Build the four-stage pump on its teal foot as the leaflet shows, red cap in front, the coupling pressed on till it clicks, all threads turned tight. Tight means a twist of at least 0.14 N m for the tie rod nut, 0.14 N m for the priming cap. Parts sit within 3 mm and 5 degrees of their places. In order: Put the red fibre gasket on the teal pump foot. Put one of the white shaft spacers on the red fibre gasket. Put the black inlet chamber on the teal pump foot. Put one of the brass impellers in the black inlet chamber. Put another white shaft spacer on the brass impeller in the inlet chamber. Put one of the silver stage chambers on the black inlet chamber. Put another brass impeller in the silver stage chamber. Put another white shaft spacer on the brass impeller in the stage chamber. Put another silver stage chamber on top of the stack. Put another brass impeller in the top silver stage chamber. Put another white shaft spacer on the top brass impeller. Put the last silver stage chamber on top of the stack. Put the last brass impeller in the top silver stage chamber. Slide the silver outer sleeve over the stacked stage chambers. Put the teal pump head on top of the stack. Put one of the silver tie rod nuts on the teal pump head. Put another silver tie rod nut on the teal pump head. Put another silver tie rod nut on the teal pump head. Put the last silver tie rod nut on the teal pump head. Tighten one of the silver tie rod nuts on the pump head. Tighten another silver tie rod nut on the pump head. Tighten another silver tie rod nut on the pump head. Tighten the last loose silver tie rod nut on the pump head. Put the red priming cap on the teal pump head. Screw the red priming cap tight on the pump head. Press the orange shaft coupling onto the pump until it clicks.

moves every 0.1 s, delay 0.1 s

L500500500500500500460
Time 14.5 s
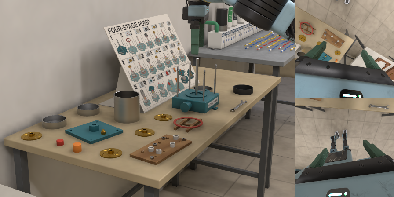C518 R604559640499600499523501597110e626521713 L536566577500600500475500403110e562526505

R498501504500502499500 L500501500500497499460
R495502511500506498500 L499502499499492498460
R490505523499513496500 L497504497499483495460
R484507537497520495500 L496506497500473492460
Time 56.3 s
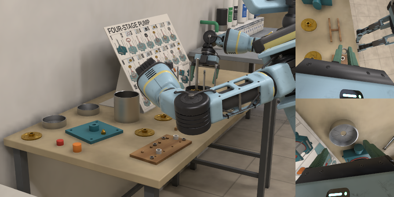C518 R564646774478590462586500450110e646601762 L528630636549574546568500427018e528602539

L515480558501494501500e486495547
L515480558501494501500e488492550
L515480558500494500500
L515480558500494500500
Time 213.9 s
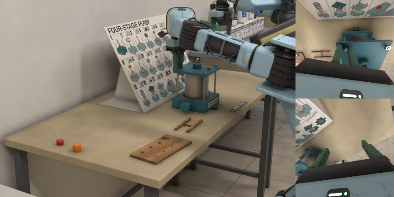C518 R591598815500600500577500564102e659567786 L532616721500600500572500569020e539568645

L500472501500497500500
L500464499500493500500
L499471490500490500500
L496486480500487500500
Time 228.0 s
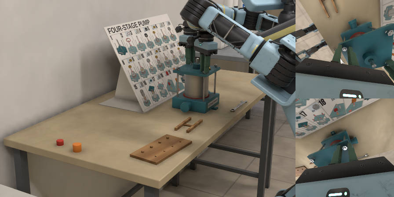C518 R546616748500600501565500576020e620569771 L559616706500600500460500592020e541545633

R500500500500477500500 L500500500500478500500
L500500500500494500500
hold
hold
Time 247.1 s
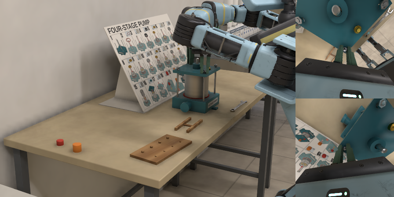C518 R547617748500600500520500402012e620565771 L559617706499600499597500476012e534561633

R499500501501558500500 L501500502501558499500
R499500501501558500500 L501500501500558499500
R499500501501559500500 L501500501500559499500
R499500501501559500500e501490497 L501500501500559499500
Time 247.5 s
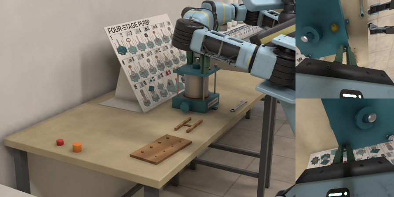C518 R547617748500600499437499423012e621563770 L559617706499600500542500409012e533565633

R499500501502559500500 L502500501500559499500
R499500501502559500500 L502500501500559499500
R499500501501559500500 L502500501499559499500
R499500501501559500500 L502500501499559499500e500503501
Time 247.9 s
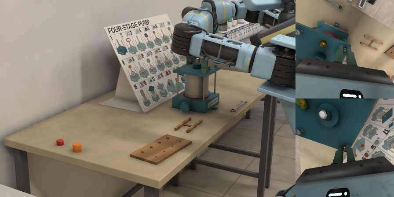C518 R546617748499600500400499490012e621560769 L559617706499600501466500406012e532569634

R500500501501559500500 L501500501500559499500
R500500501500559500500e501490496 L501500501500558500500
R500500501500545500500 L501500500500545500500
R500500501500522500500 L501500500500522500500
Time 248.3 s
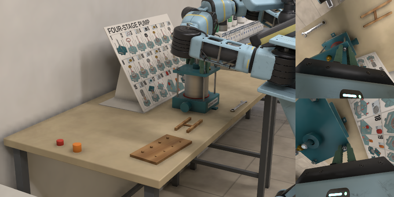C518 R546617748500600500435500576014e621556768 L559617706500600500403500474014e532571634

hold
hold
R499500501500500500510 L501500501500500500510
R499500501500500500507 L501500500500500500507
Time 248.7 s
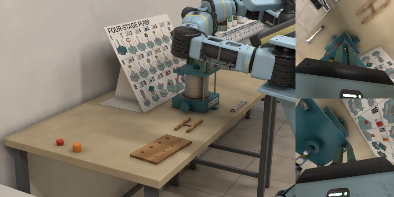C518 R547617748500600500444500583014e621555767 L559617706500600500401500485014e532572634

hold
hold
R500499499 L500499500
R500492499 L500493500
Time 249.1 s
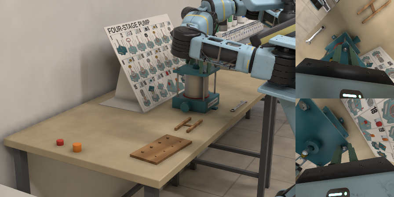C518 R546617748500600500444500583021e621555767 L559617706500600500401500485021e532572634

R501484500500498500500 L499486500500499500500
R503482500500488500500 L498483500500491500500
R506485501500476500500 L496484500500479500500
R509491501500462500500 L492490500500465500500
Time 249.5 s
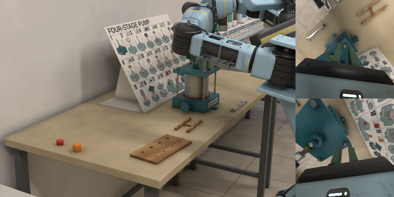C518 R547611748500600500434500575021e622554767 L558611706500600500403500475021e532569634

R511496501500451500500 L489496499500454500500
R512499501500446500500 L488499498500450500500
R513499502500445499500e510505509 L488498499500448500500e500491493
R513499501499445499500e510504508 L489498499500448500500
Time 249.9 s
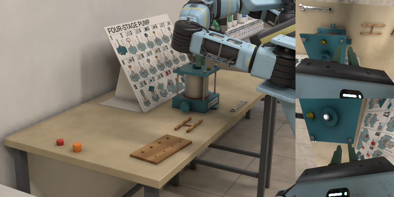C518 R551609748499600501402499521021e626555771 L554609706500600500434500425021e532566633

R512499501499445500500e510505508 L489498499500448500500
R512499501500445500500 L488500499500447500500
R513499501500445499500 L488499499500447500500
R513498501500445499500 L488498498500448501500
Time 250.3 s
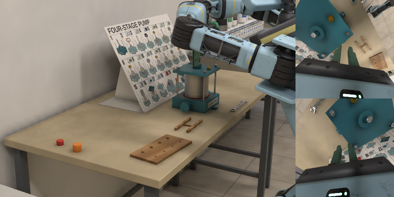C518 R558608749499600501426500432021e630558774 L548608705500600500519500402021e532563631

R512499501499445500500 L488499498500448501500
R512499501499445500500e510504506 L488499499500448500500e501490495
R512499500500445499500 L489499500500448500500
R510499497500445499500 L490498501500448501500
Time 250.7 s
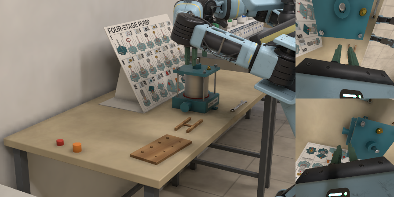C518 R563608750500600500502500400021e635561778 L543608705500600500584500445021e532560629

R508500494499445499500 L490499502500447501500
R507501492499445499500e501505502 L492500505500447500500
R506501490499445500500e500503501 L493500508501448500500
R505500488500445500500e500503501 L495500510500448501500
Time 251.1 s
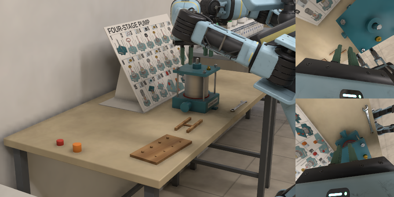C518 R566608747500600500569500427021e636563779 L540607706500600500599500513021e533557629

R505500488500446500500e499505501 L495500510500448501500
R505501489499446499500e497505500 L496501511500448500500
R505501489499445499500e497505500 L495501511500448500500
R505501488500445500500e498504500 L495500511500448501500
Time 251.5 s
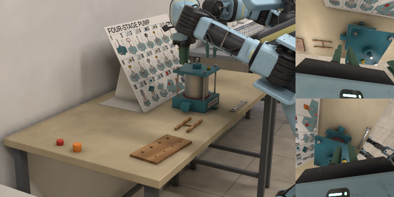C518 R569608742500600500599500513021e636565780 L537608711500600500551500586021e536554633

R505501488500445500500 L495500511500447501500
R505500488499445499500 L496501511501447500500
R505500489499446499500 L495500511501448500500
R504501489500448499500e496504499 L495500510500448500500e511494512
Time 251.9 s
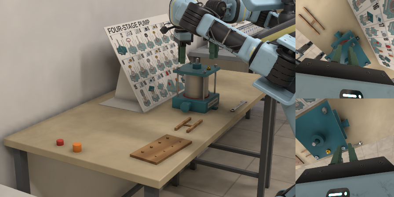C518 R572608736500600500556500583021e634568780 L535608716500600500474500596021e540553638

R504501490500453499500e496503499 L496501510500448500500
R503500493500466500500e497502499 L496500510500452501500
R502501496500479500500 L496500509500457500500
R501501498500490500500 L497501507500468500500
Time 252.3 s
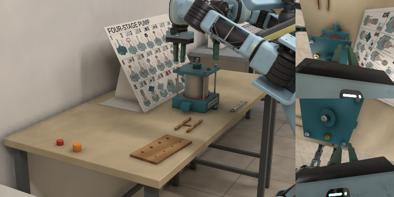C518 R573609733500600501498499600021e633569779 L533608720500600500415500552021e545551643

L498501504500481500500
L500500502500492500500
L500500500500498500500
hold
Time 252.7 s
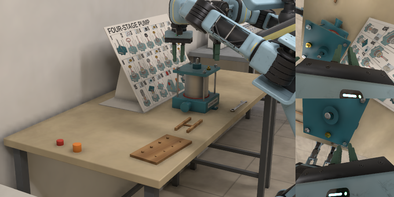C518 R573609732500600501493499600021e632570779 L532608722500600500404500528021e547551646

hold
hold
R500504500499500500500 L499505500
R500509500 L499510500
R500513500 L500513500
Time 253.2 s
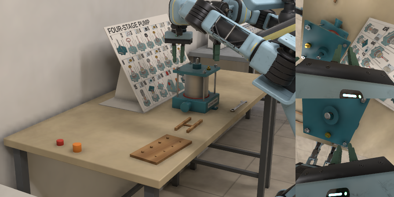C518 R573609732500600500493500600021e633570779 L532609722500600500404500529021e546551646

R500513500500500499500 L500513501
R500511500 L499512500
R500508500 L500509500
L500505500
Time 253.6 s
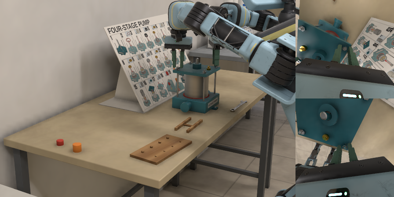C518 R573615732500600500493500600021e632573780 L532615722500600500404500529021e545554646

hold
R500501500
R500501500500500500479 L500499500500500500479
hold
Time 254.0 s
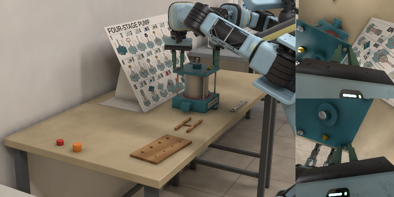C518 R573616732500600500493500600019e633574780 L532616722500600500404500529018e545554646

hold
hold
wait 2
R500500500500525500500 L500500500500525500500
R500500500501550500500e501492500 L500500500500550500500
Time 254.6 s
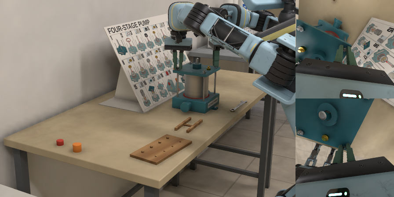C518 R573616732500600500493500600012e633574780 L532616722500600500404500529012e545554646

R500500500501558500500 L500500500500557500500
R500500500501558500500 L500500500500558500500
R500500500501558500500 L500500500500559500500
R500500500501559500500e502491499 L500500500500558500500
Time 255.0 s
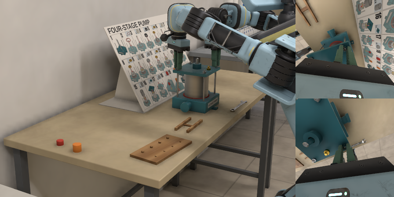C518 R573616732501600499576500565012e633571780 L532616722500600500466500594012e543558645

R500500500501559500500 L500500500500558500500
R500500500501558500500 L500500500500559499500
R500500500501559500500 L500500500500559499500
R500500500501559500500e501490498 L500500500500558500500e498504500
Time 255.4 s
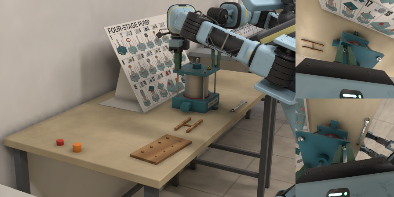C518 R573616732500600499598500481012e634569780 L532616722500600500552500585012e541561645

R500500500501559500500 L500500500500558500500
R499500500501558500500 L500500500500559500500
R499500500501558499500e499491497 L500500500500559500500
R499500500501559499500 L500500500500559500500
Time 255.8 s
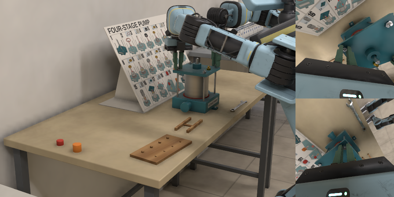C518 R573616732500600499546499411012e635565779 L532616722500600500599500512012e540563645

R499500500502559500500 L500500500499558500500
R499500500502559500500 L500500500499558500500
R499500500501559500500e501490497 L500500500500559499500
R499500500501558500500 L500500500500559499500
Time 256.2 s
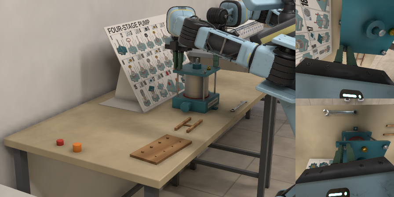C518 R573616732501600499470500405012e635562778 L532616722499600500579501439012e540566645

R499499500501558500500 L500500500500559500500e500500501
R499499501501558500500 L500500500499558500500
R499499501502558500500e502488497 L500500500499557500500
R500499501502557500500 L500500500500556499500
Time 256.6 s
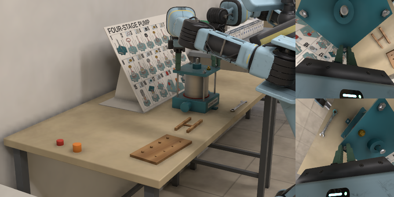C518 R573616732500600499403500474012e636558778 L532616722499600500490500400012e539567645

R500499501501556500500 L500500500500556499500
R500499501501554499510e499488494 L500500500499554500510
R500499501501536499508 L500500500499537500508
R500499500501514500500 L500500500500514500500
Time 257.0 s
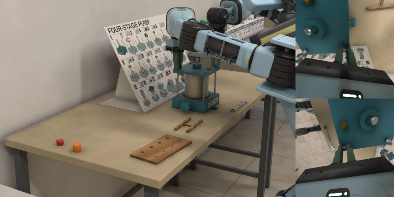C518 R573616732500600499415500552020e637553776 L532616722500600500421500438019e539568645

R500500500
R500500500500498500500 L500500500500498500500
R500500500500481500500 L500500500500481500500
R500500500499458500500 L500500500500459500500
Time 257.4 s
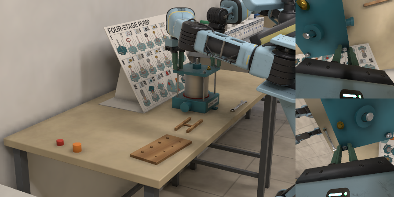C518 R573616732500600500415500553020e637552776 L532616722500600500421500439020e539569645

R500501500499447500500 L500500500500447500500
R500501500500445500500e498507502 L500500500500444500500
R500500500500443500500 L500500500500443500500
R500499500499442500500 L500500500500442501500
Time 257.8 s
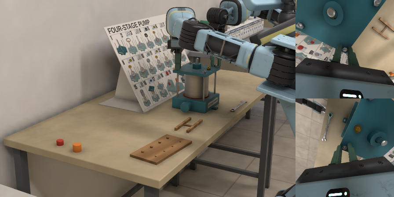C518 R573616732500600500403500477020e636556777 L532616722500600500488500401020e539568645

R500500500499442500500 L500500500500442501500
R500500500500441500500e498508502 L501500500501442500500
R500500500500441500500 L500500500501441500500
R500500500499441500500e499507502 L499500500500441500500e503494500
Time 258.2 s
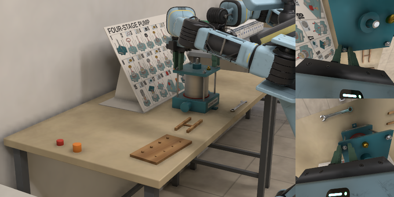C518 R573616732500600500458500409020e635561778 L532616722500600500570500429020e539566645

R500501500499442500500 L500500500500442500500
R500500500499442500500 L500499500500442500500
R500500500499441500500e499505501 L500499500500441500500
R500500500499441500500 L500500500500441501500
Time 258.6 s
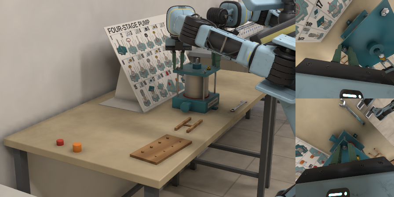C518 R573616732500600500534500406020e635565779 L532616722500600500600500499020e540564645

R500500500499442500500 L500500500500442501500
R500500500499441500500 L500501500500441500500
R500500500500441500500e499506501 L500500501501441500500e503492500
R500501500500442500500 L500500500500442500500
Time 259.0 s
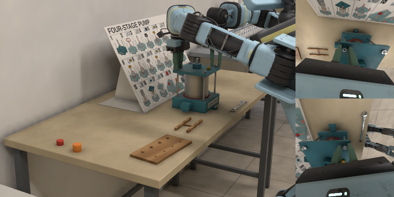C518 R573616732500600499595499468020e634568780 L532616722500600500563500578020e541562645

R500500500499441500500 L501499500500442500500
R500500500499441500500e500505501 L500499500500441501500
R500500500499442500500 L500500500500441500500
R500500500499442500500 L500500500500442500500
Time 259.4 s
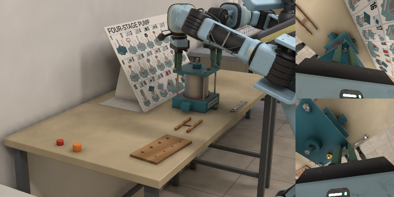C518 R573616732500600500584500555020e634571780 L532616722500600500478500598020e543558645

R500500500500441500500e498505500 L500500500500441500500
R500500500500441500480 L500500500500441500480
R500500500500457500500 L500500500500457500500
R500500500500481500500 L500499500500481500500
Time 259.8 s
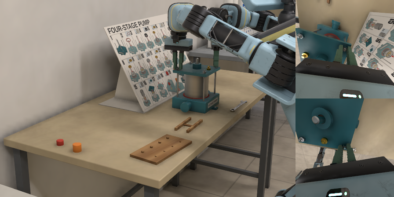C518 R573616732500600500502500600012e633573780 L532616722500600500407500537013e544556646

hold
hold
hold
R500500500500525500500 L500500500500525500500e500500500
R500500500500550500500 L500500500500550500500
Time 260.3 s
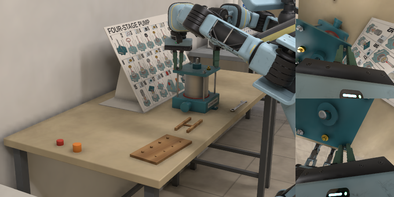C518 R573616732500600500493500600012e633574780 L532616722500600500404500528012e544555646

R500500500501558500500e502492500 L500500500500558500500
R500500500501558500500 L500500500500559500500
R500500500501559500500 L500500500500559500500
R500500500501559500500e500492498 L500500500500558500500
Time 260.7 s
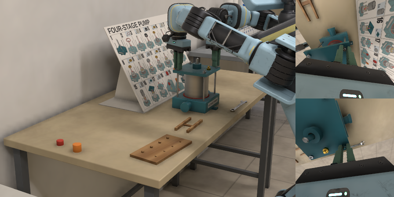C518 R573616732500600500560500580012e633571780 L532616722500600500446500584012e543558645

R500500500501559500500 L500500500500558500500
R500500500501559500500 L500500500500559500500
R500500500501558500500e502491499 L500500500499559500500
R500500500501558500500 L500500500499559500500
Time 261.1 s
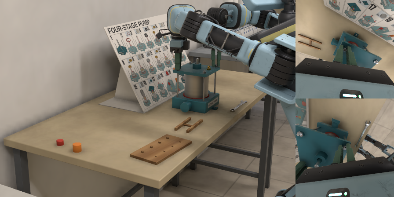C518 R573616732500600500600500492012e634569780 L532616722500600500542500591012e541561645

R500500500501559500500 L500500501500558500500
R500500500501559500500 L500500501500558499500
R500500500501559500500e501491498 L500500501500559499500
R500500500501558500500 L500500501500559500500
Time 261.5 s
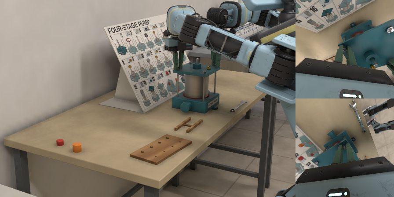C518 R573616732500600500556500417012e635566779 L532616722500600500597500524012e540564645

R500500500501558500500 L500500501500558500500
R500500500501559500500e502490498 L500500501500558500500
R500500500501559500500 L500500501500559500500
R500500500501558500500 L501500501500559499500
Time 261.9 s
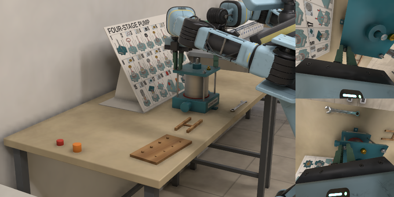C518 R573616732500600499470499405012e635562779 L532616722499600500579500439012e539566645

R500500500501558500500e501490497 L501500501500559499500
R500500500501559499500 L501500501500559500500
R500500500501558499500 L501500500500557500500
R500500500501556500500e501489496 L501500500499556499500
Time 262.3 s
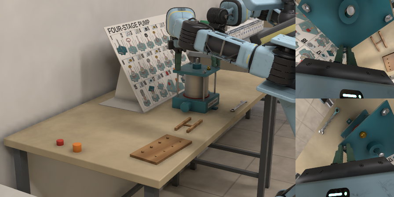C518 R573616732500600499407500464012e636558778 L532616722499600500501500400012e539568645

R500500500501556500500 L501500500499556500500
R500500500501554499510 L501500500500554500510e500498501
R500500500501536499508 L501500500500537499508
R500500500501514500500 L500500500
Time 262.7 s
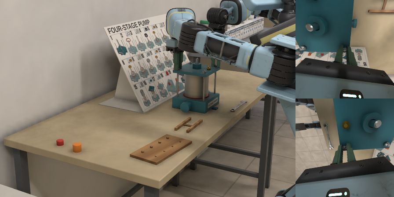C518 R573616732500600499411501546021e637554776 L532616722500600500426500433017e539569645

R500500500500503500500 L500500500499502500500
R500500501500499500500 L500500500500499501500
R500500501500481500500 L500500500500481501500
R500500500499458500500 L499500500500458500500
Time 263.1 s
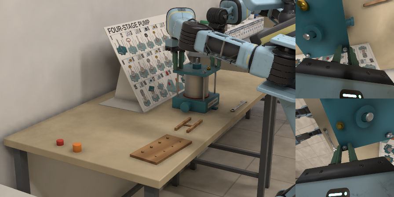C518 R573616732500600500418500557020e636553776 L532616722500600500418500443020e539569645

R500500500499446500500e499509503 L500500500500447500500
R500500500499444500500 L500500500500444500500
R500500500500444500500 L500500500500444500500
R500500500500444501500e499507502 L500500500501444500500
